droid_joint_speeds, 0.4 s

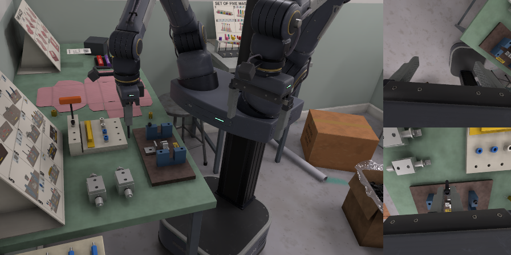R joints -30 44 -12 91 -13 54 58, 486 -55 151, 0 0 -100, -49 -87 0, 12. L joints 4 12 -1 93 -21 74 0, 433 318 287, 0 0 -100, 0 -100 0, 110. Torso joints 537. Base. Camera 994 593 633, -67 -53 -52, -66 75 7

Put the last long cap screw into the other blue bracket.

[-0.41, 0.18, 0.06, -0.03, 0.07, -0.02, 0.44, 1.00, 0.00, 0.00, 0.00, 0.00, 0.00, 0.00, 0.00, 0.00, 0.000, 0.000, 0.000, 0.000]
